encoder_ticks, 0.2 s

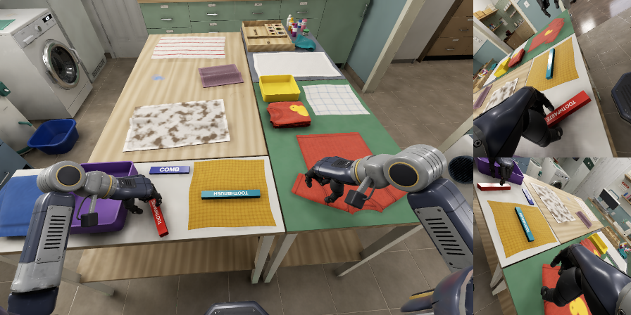R joints 85 52 -80 121 65 -79 -8, 400 -239 126, 0 0 -100, 82 57 0, 28, tips 15 17 124, 15 76 125, 7 44 74, -10 40 66, -22 39 59. L joints 72 33 -64 98 64 -92 -58, 422 242 40, 0 0 -100, -42 91 0, 22, tips 15 -21 124, 15 -72 125, 7 -43 74, -10 -40 66, -22 -39 59. Torso joints 623. Base. Camera 110 -4 621, 65 -3 -76, -5 -100 0
3017,2636,1134,3425,2782,1148,1952,28,15,17,124,15,76,125,7,44,74,-10,40,66,-22,39,59,2868,2420,1317,3164,2780,1000,1387,22,15,-21,124,15,-72,125,7,-43,74,-10,-40,66,-22,-39,59,623,0,0,2048

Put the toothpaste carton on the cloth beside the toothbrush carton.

3016,2636,1134,3425,2782,1147,1952,27,15,17,124,15,77,125,7,44,74,-10,40,65,-21,39,59,2874,2390,1298,3184,2753,1007,1396,22,15,-21,124,15,-72,125,7,-44,73,-10,-40,66,-21,-39,60,623,0,0,2048
